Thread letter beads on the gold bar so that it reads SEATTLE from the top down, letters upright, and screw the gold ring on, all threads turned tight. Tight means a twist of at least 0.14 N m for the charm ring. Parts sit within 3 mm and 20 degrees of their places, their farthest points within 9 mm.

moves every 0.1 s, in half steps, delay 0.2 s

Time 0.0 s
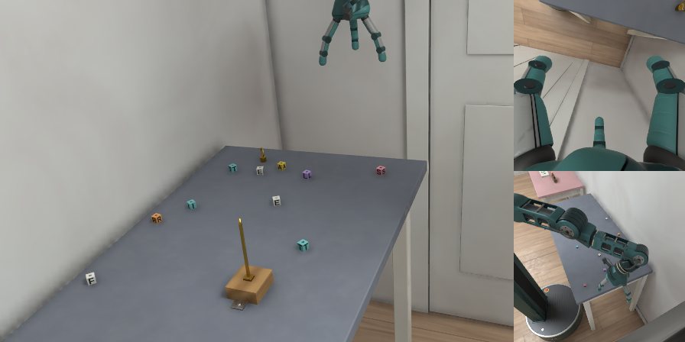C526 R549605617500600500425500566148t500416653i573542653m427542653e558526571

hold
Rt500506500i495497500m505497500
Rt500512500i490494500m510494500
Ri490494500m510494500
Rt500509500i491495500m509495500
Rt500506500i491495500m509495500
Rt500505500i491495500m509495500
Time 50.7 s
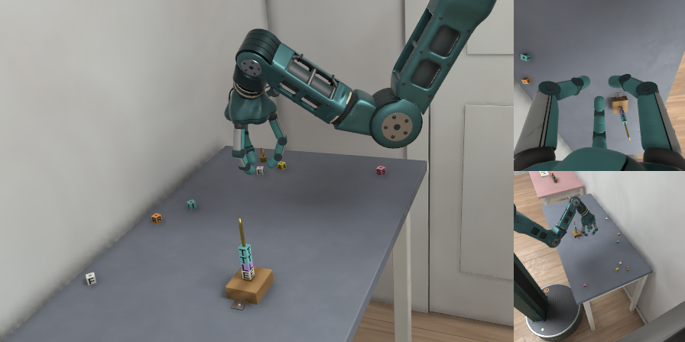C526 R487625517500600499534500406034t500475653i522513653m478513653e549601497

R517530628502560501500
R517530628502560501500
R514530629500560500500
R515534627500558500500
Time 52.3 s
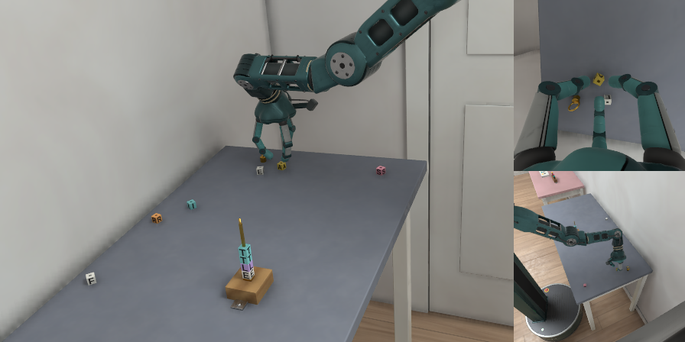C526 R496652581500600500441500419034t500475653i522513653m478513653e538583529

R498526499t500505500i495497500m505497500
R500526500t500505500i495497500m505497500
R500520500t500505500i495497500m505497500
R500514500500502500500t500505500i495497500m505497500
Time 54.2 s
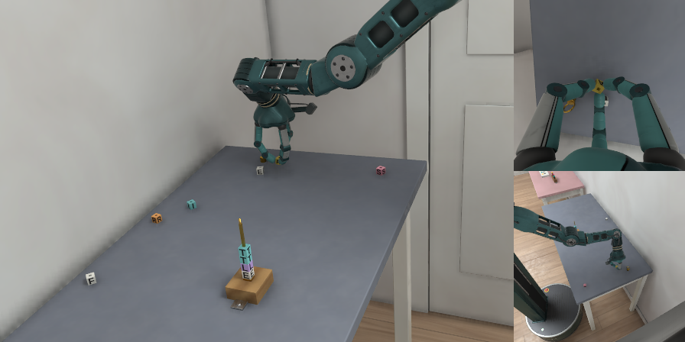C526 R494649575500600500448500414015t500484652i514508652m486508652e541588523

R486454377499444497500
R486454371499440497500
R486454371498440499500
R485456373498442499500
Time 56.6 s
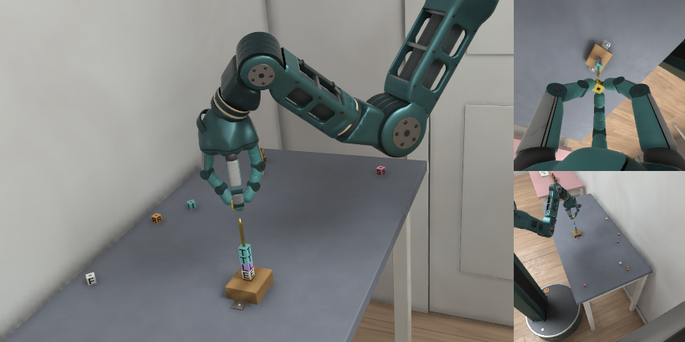C526 R479616460500600500592500460016t500484652i514508653m486508653e545596474

R500520500
R500520500
R500520500
R500518500
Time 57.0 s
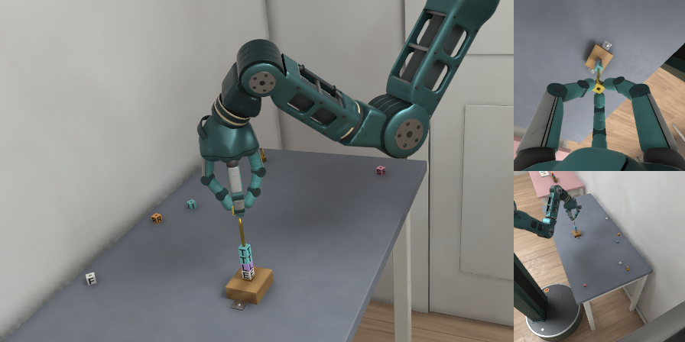C526 R479620460500600500592500461016t500484652i514508653m486508653e547598474

R500518500
R500522500
R500530500
R500538500
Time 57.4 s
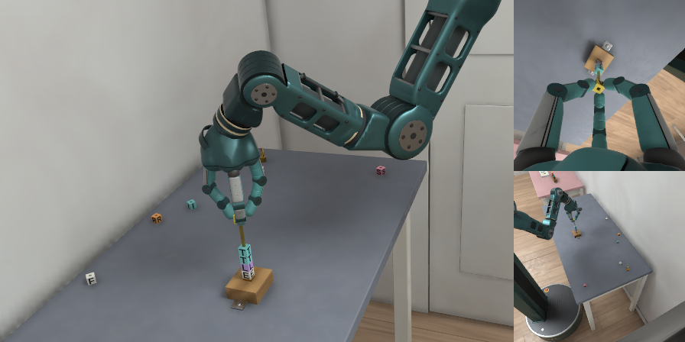C526 R479624460500600500592500461016t500484652i514508653m486508653e548599475

R502544501
R502540501
R500528500
R498514499
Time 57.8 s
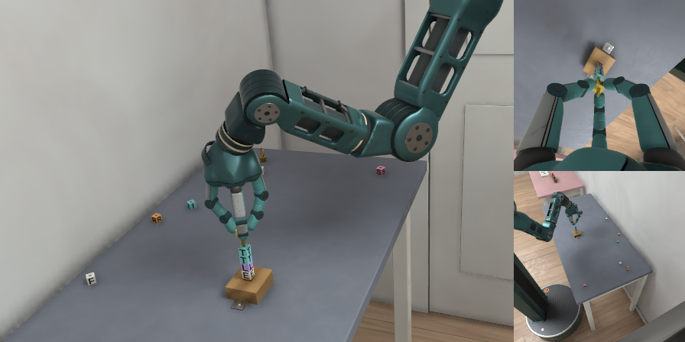C526 R479632460500600500592500461016t500484652i514508653m486508653e552601476

R500506500
hold
hold
hold
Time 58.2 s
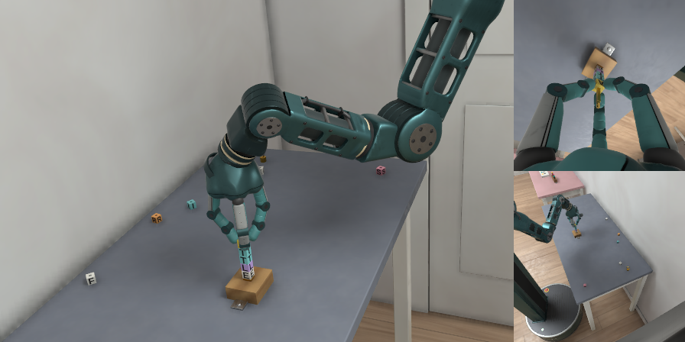C526 R479635460500600500592500461016t500484652i514508653m486508653e552601477

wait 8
Rt500502499i496497498m504499498
R500500500t500501500i499499500m501500500
Rt500499500i501500500m499500500
Rt500498500i501501500m499501500
Rt500498500i502501500m498501500
Rt500497500i502501500m498501500
Rt500494500i505503500m495503500
Rt500494500i506503500m494503500
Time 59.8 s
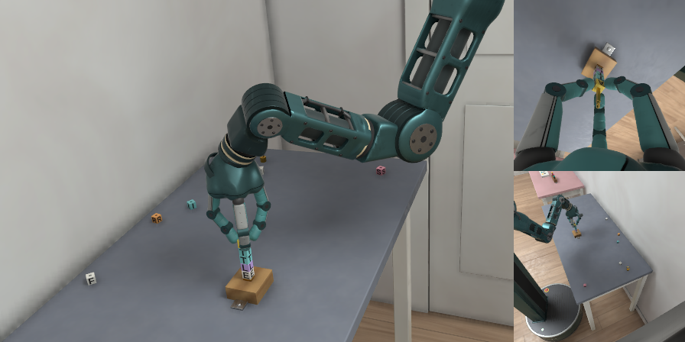C526 R479635460500600500592500461022t500480652i516510653m483510653e552601477

hold
hold
Rt500499500
hold
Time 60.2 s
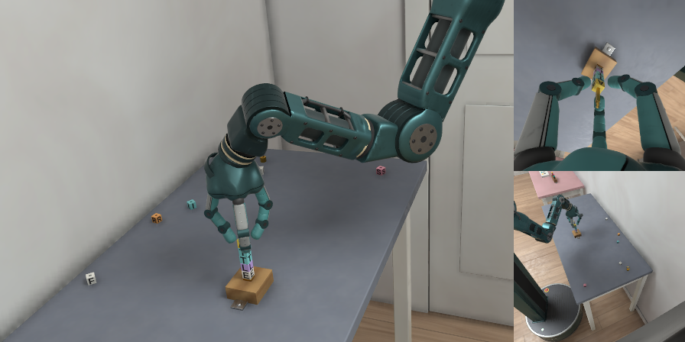C526 R479635460500600500592500461033t500475652i522513653m478513653e552601477

R500496500
R500480500
R500460500
R499436502
R500420506
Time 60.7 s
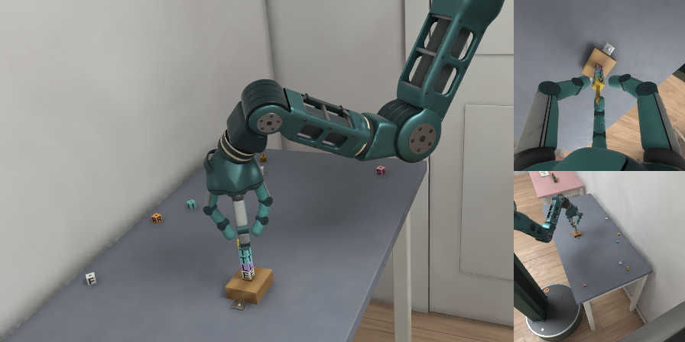C526 R479631460500600500592500461034t500475652i522513653m478513653e551600476

R501428524
R501448550
R501476582501510498500
R501502608501520498500
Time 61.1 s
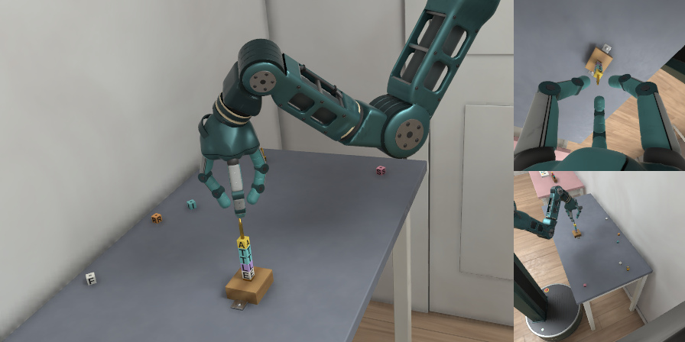C526 R479616465500600500592500461034t500475652i522513653m478513653e546598476

R502520620500532500500
R502528622500540500500
R502530622502546501500
R499530623502546501500
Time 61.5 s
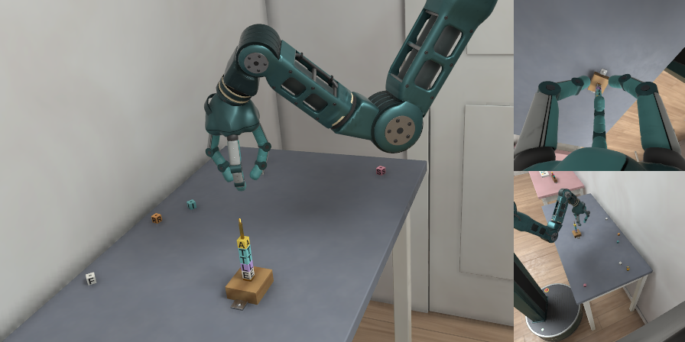C526 R480619490500600499582499442034t500475652i522513653m478513653e547600486

R502530622502546501500
R502530622502544501500
R501530624501544498500
R501530624500546500500
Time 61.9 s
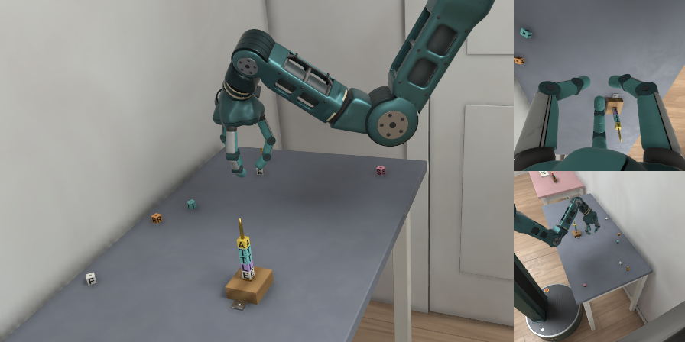C526 R480625516500600500558500418034t500475652i522513653m478513653e548600496

R502530622502546501500
R502530622502544501500
R500530621502544501500
R500530621502546501500
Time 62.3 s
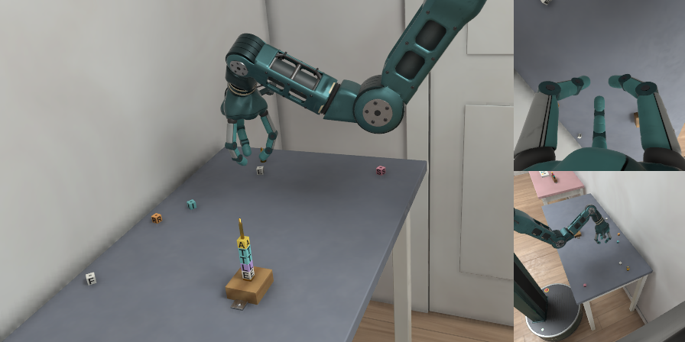C526 R481633546500600499523499403034t500475652i522513653m478513653e545597506

R501534619502544501500
R500542615503542499500
R501554593502532501500
R500560569502518501500
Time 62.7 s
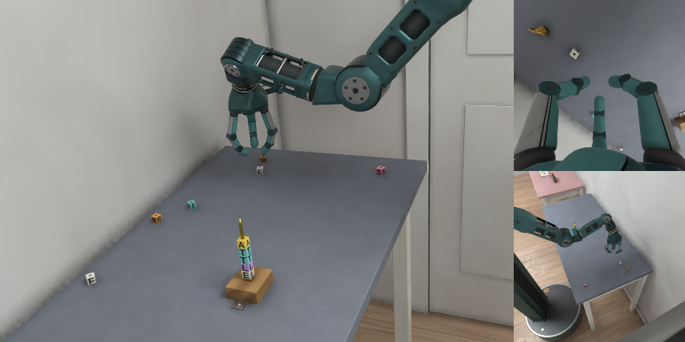C526 R482641571501600499491499400034t500475652i522513653m478513653e538588520

R500554537502508501500
R497540512
R498522499
hold
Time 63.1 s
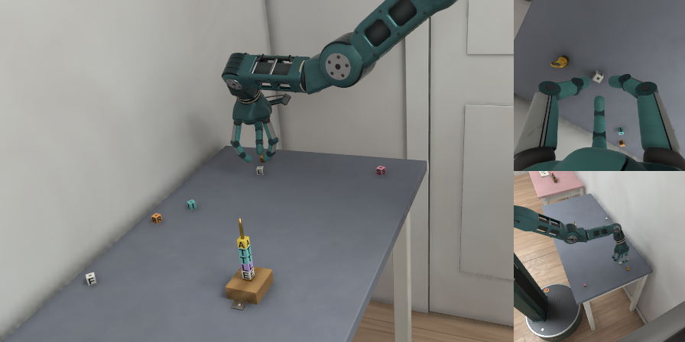C526 R482652578500600500486500401034t500475652i522513653m478513653e534581526

hold
R500500500
R500502500t500503500i496498500m503498500
R500512500t500505500i494497500m505497500
R500522500t500505500
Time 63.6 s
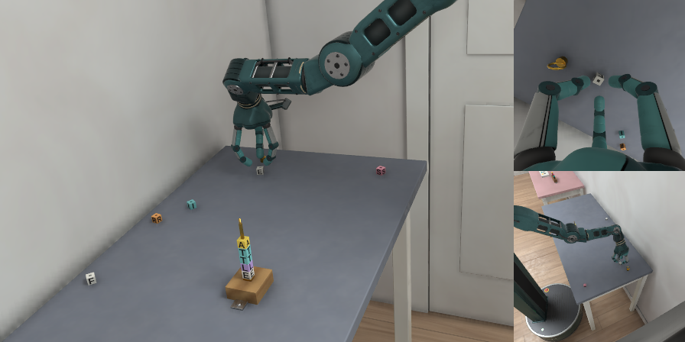C526 R482652578500600500486500401033t500475652i521512653m478512653e534581526

R500526500t500505500i494497499m505497499
R499522502t500505500i494497499m505497499
R499518502t500505500i495497500m505497500
R500514500t500505500i496497500
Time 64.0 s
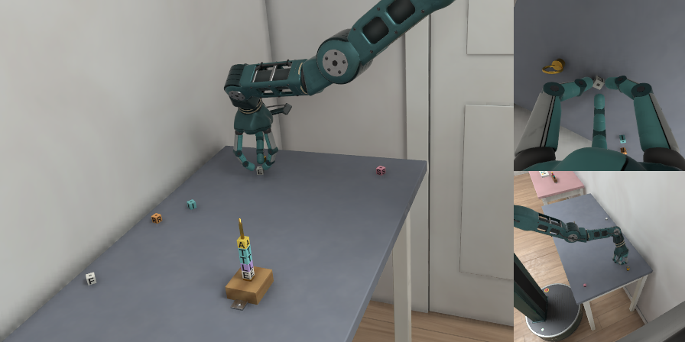C526 R482656578500600500486500401021t500481652i516509653m483510653e533579527

R501510498t500502499i497498498m502499499
Rt500504497i492496495m506496496
hold
Rt500504498i493496497
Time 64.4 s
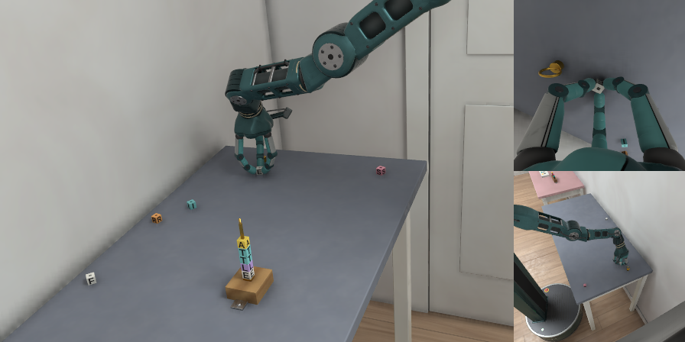C526 R482658578500600500486500401016t500484652i513508652m485508653e532578528

Ri494497497
hold
hold
hold
hold
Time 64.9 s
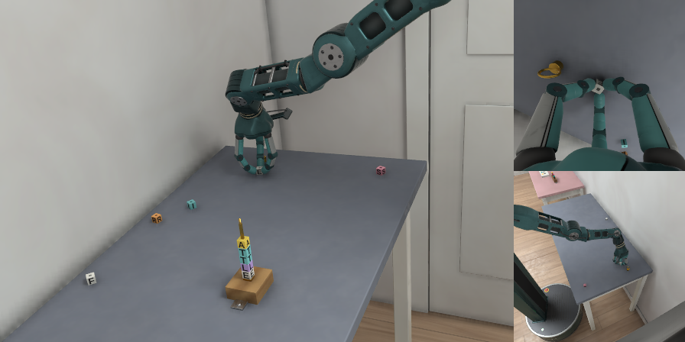C526 R482658578500600500486500401015t500484652i514508652m486508652e532578528

R502486496
R500466489500498500500
R498452467500490500500
R500448442500482500500
R502448416500474500500
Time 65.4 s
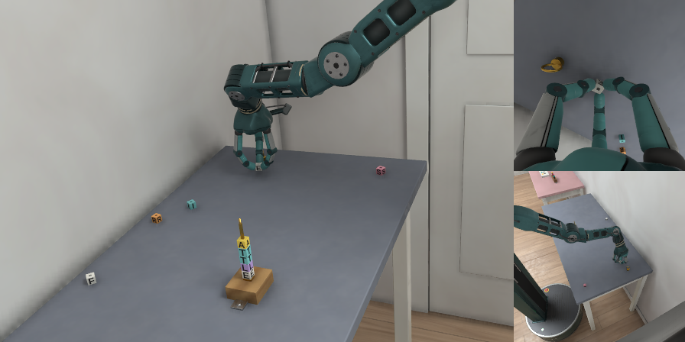C526 R482652575500600500489500401015t500484652i513508652m486508652e536584524

R500450396498466499500
R499454381499458497500
R499454376499456497500
R498456374498456499500
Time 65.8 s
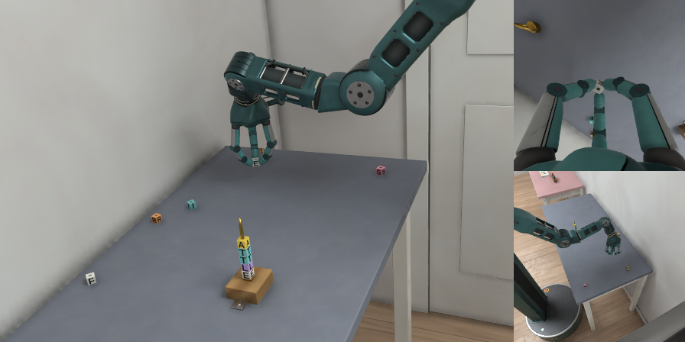C526 R481642554500600501512501401015t500484652i513508652m486508652e543595511

R498454374498458499500
R499454376498458499500
R499456376498456499500
R499456376498456499500
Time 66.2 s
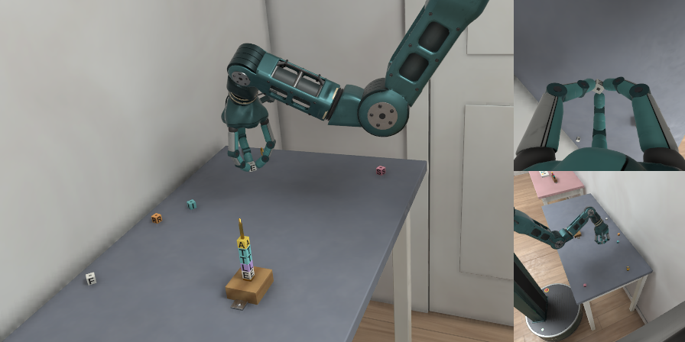C526 R481632528500600501543501409015t500484652i513508652m486508652e548600500

R500454374498456499500t500503499i493497497m507498497
R497454376498458499500i493497497m507498497
R497456376498458499500i493497497m507498497
R497460376498458499500i493497497m507498497
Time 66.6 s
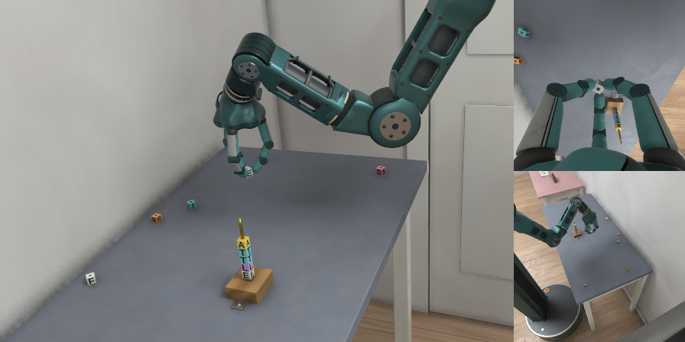C526 R480621498500600501572501430016t500484652i513508652m486508652e548600490

R500466374498458499500i493497497m507498497
R498476378498462499500i493497497m507498497
R500488390500468500500i493497497m507498497
R500498411500478500500i493497497m507498497
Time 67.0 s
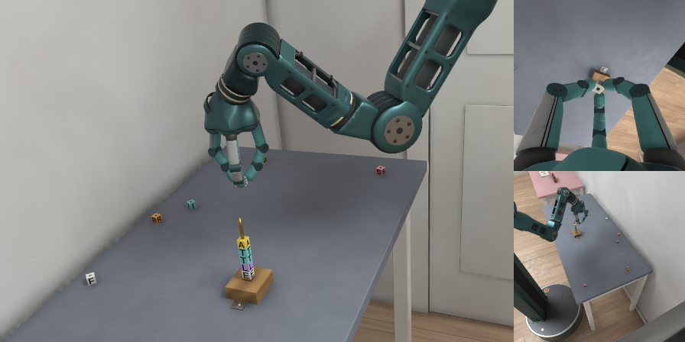C526 R479615472500600501589500454016t500484652i513508652m486508652e545598480

R499506439i493497497m507498497
R498506467i493497497m507498497
R499502487i493497497m507498497
Ri493497497m507498497
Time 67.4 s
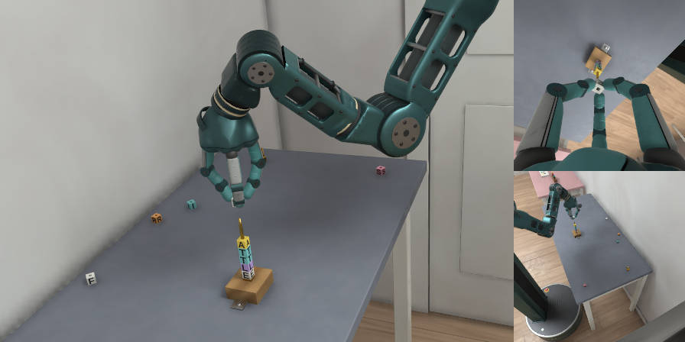C526 R479615460500600501592500461016t500484652i513508652m486508652e545596473

Ri493497497m507498497
Ri493497497m507498497
R501506503498498499500i493497497m507498497
R499514502i493497497m507498497
R499520502500498500500i493497497m507498497
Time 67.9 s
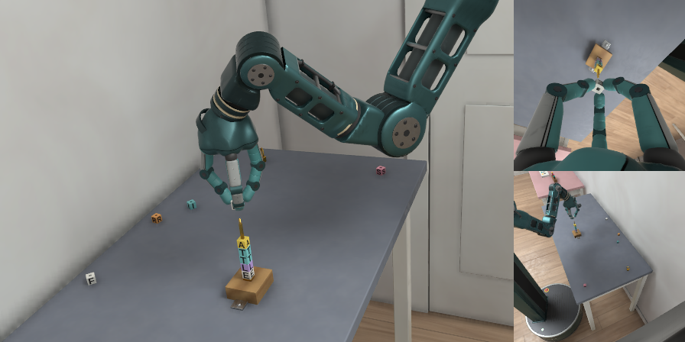C526 R479615460500600500592500460016t500484652i513508652m486508652e545596474

R500520500i493497497m507498497
R500520500i493497497m507498497
R500520500i493497497m507498497
R502520501i493497497m507498497
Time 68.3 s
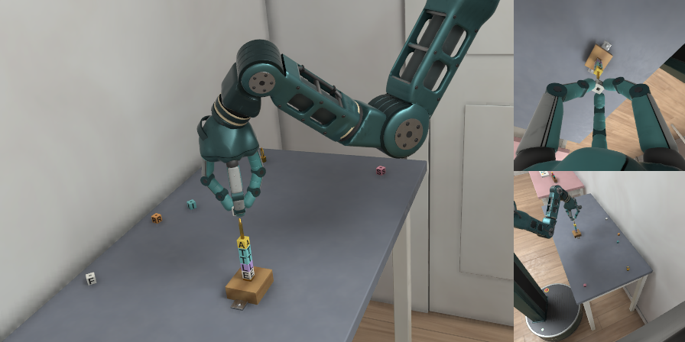C526 R479620460500600500592500462016t500484652i513508652m486508652e547598474

R500520500i493497497m507498497
R500526500i493497497m507498497
R500534500i493497497m507498497
R500534500i493497497m507498497
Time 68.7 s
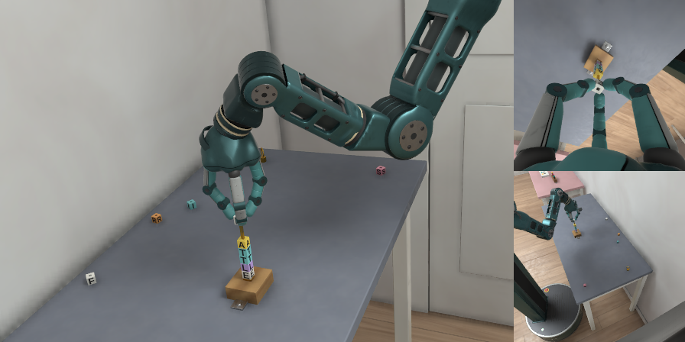C526 R479624460500600500592500462016t500484652i513508652m486508652e549599475

R500526500i493497497m507498497
R502516501i493497497m507498497
R500508500i493497497m507498497
R500502500i493497497m507498497
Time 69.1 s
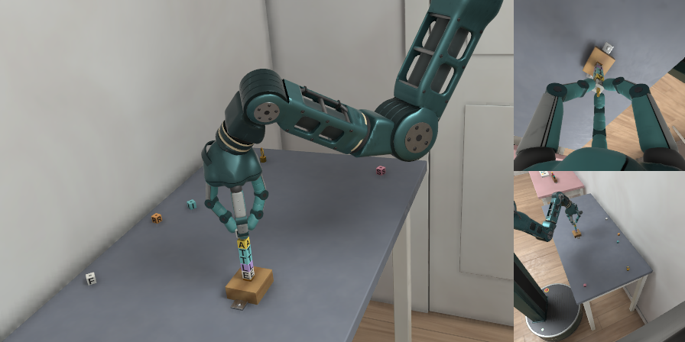C526 R479630460501600500592500462016t500484652i513508652m486508652e551600476

Ri493498497m507498497
Ri493497497m507498497
Ri493497497m507498497
Ri493497497m507498497
Ri493498497m507498497
Ri493498497m507498497
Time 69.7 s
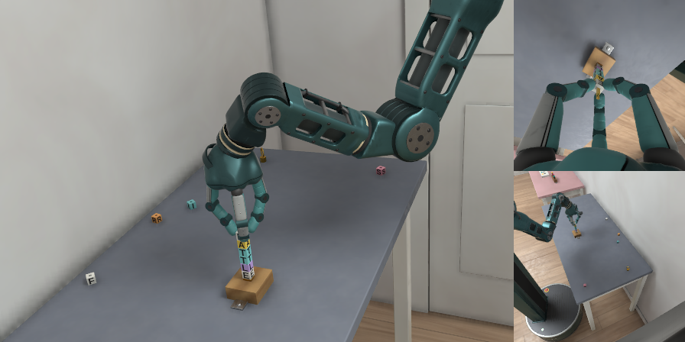C526 R479631460500600500592500462016t500484652i513508652m485508652e551600476

Ri493497497m507498497
Ri493497497m507498497
Ri493498497m507498497
Ri493498497m507498497
Rt500502499i496499498m504499498
Rt500501500i499500500m501500500
R500500500t500499500i501500500m499500500
Rt500498500i501501500m499501500
Rt500497500i502501500m498501500
Rt500497500i502501500m498501500
Rt500494500i507504500m494503500
Rt500494500
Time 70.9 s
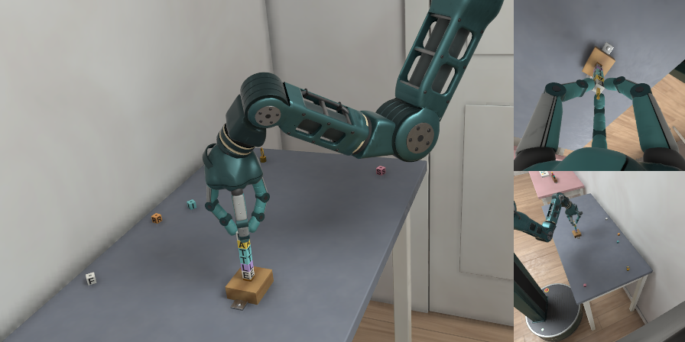C526 R479631460500600500592500462021t500481652i516509652m483510652e551600476

hold
hold
R500490500
R500470500
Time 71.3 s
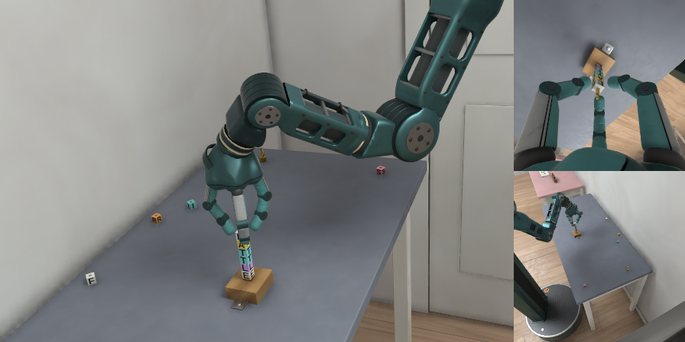C526 R479631460500600500592500462033t500475652i522512652m478512652e551600476

R501448503
R507432509
R519434527
R540456555
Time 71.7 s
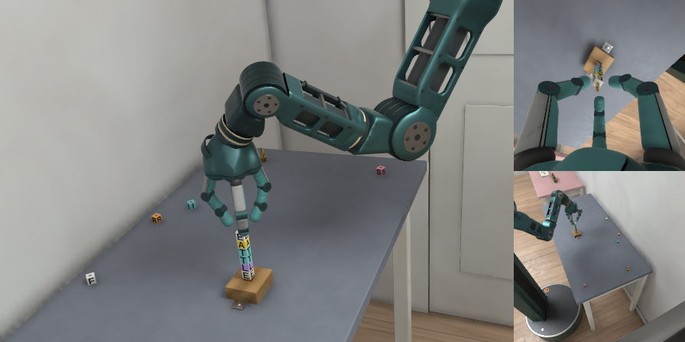C526 R479623461500600500592500462034t500475652i522513652m478513652e548598475

R559486583
R571512601
R577526607
R578530606
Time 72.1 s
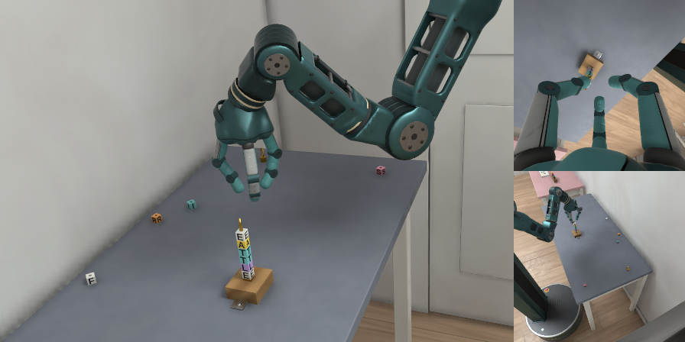C526 R491616477500600500592500462034t500475652i522513652m478513652e555603483

R578530606
R576532605
R573530601500510500500
R569528595500532500500
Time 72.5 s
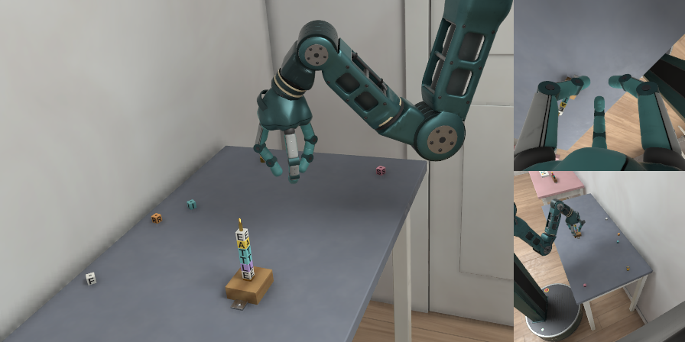C526 R506622496500600500592500462034t500475652i522513652m478513652e573610492

R563524584503552499500
R552522573503564499500
R546520567503570499500
R544520566501572498500
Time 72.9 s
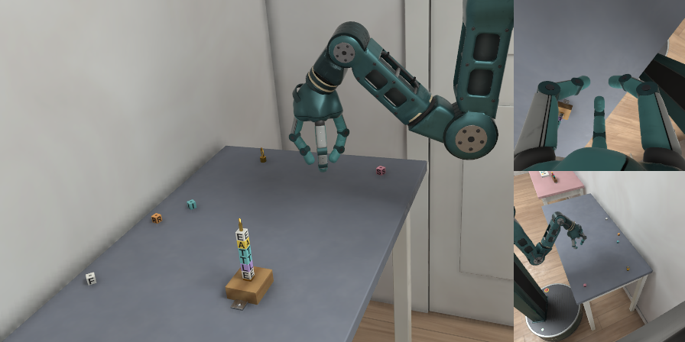C526 R521628516500600499579500439034t500475652i522513652m478513652e586611493

R546520567501570498500
R546518567503570499500
R547518565503570499500
R545518564501572498500
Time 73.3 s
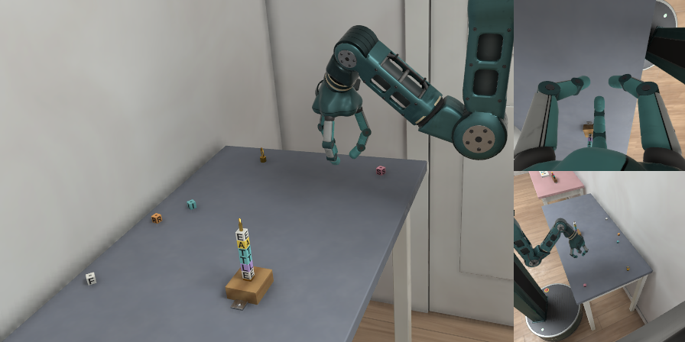C526 R531632530500600499538499408034t500475652i522513652m478513652e588611492

R544518566503572499500
R544520566503570499500
R545524564501570498500
R545528564501570498500
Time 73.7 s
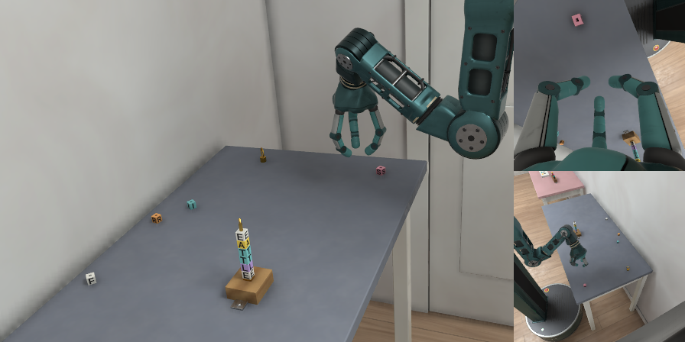C526 R542637545500600500480500402034t500475652i522513652m478513652e586611494

R542536561501566498500
R537548552503556499500
R530554538503540499500
R515548521500520500500
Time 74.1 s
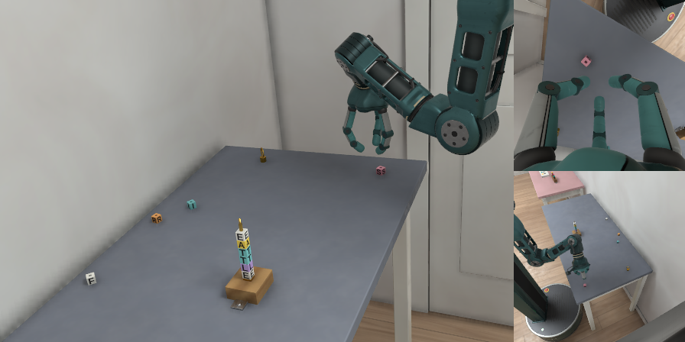C526 R552645558500600500437500422034t500475652i522513652m478513652e583611499

R503534508500506500500
R499516502
R500504500
hold
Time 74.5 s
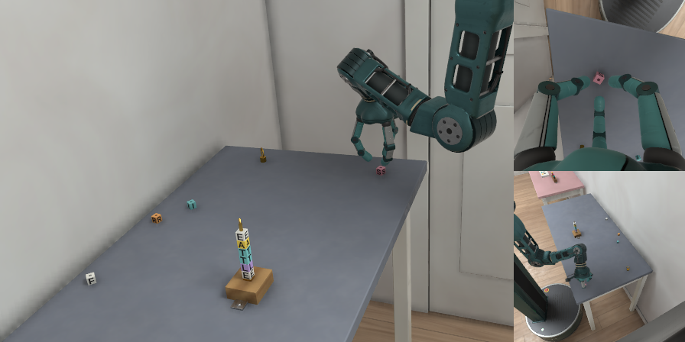C526 R554652561500600499430500429034t500475652i522513652m478513652e583610499

hold
R501512498t500504500i496498500m504498500
R501524498
R501526498500502500500t500504500i496498500m504498500
R500522500t500504500i496498500m504498500
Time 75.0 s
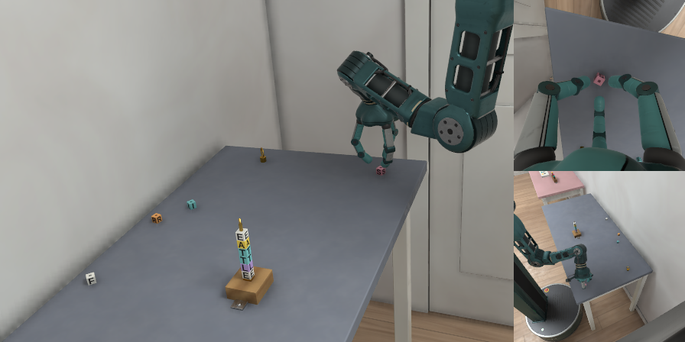C526 R554654560500600500430500428030t500476652i521512652m479512652e583611499

R500518500t500504500i496498500m504498500
R500514500t500504500i496498500m504498500
Rt500504500i496498500m504498500
R500502500t500504500i496498500m504498500
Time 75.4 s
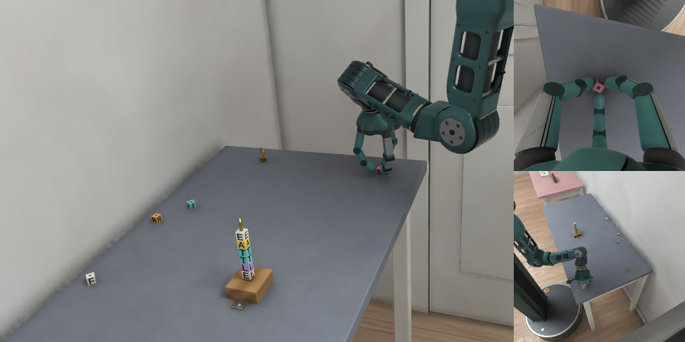C526 R554658560500600500429500429020t500482652i516509652m484509652e584611498

Rt500501500i498499499m502499499
Rt500504498i494496497m506497497
Ri494496496
Rm506497497
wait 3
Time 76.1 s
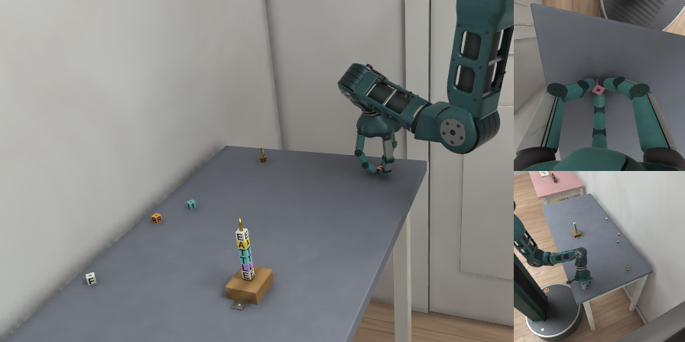C526 R554659560500600500429500429016t500484652i514508652m486508652e584611498

R499482497500498500500
R495462491500494500500
R482450475500478500500
R468448457500460500500
R459454442500446500500
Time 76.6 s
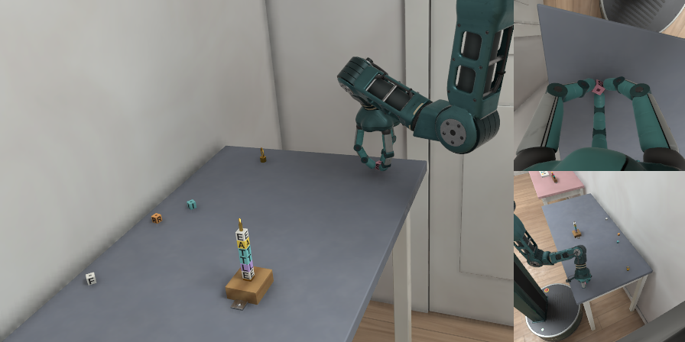C526 R552652558500600500435500424016t500484652i514508652m486508652e584611497

R453462435500438500500
R450468432500434500500
R450470432497434501500
R450472432497434501500
